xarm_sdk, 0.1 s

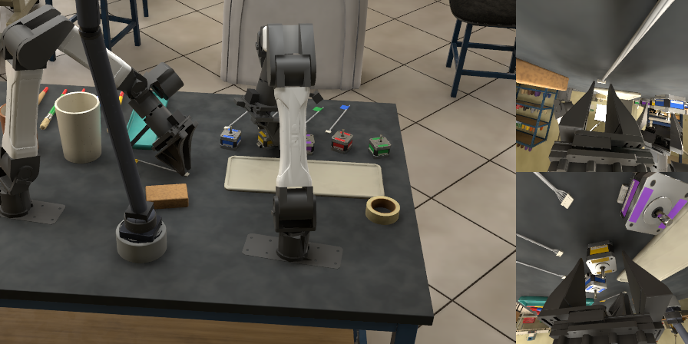R 444 -182 28, -17 20 -96, -79 -61 1, 66. L 270 -12 16, -16 -72 -68, 98 -21 -1, 24. Camera -1174 -436 1050, 81 14 -57, 19 -98 3
right.set_servo_cartesian([444.5, -182.1, 28.0, 179.6, 15.2, -52.2])
right.set_gripper_position(745)
left.set_servo_cartesian([269.7, -11.9, 16.2, -179.1, 47.3, 78.3])
left.set_gripper_position(274)

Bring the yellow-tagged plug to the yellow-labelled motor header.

right.set_servo_cartesian([444.5, -182.1, 28.1, 179.7, 15.2, -52.3])
left.set_servo_cartesian([269.6, -11.9, 14.4, -178.8, 47.2, 78.6])
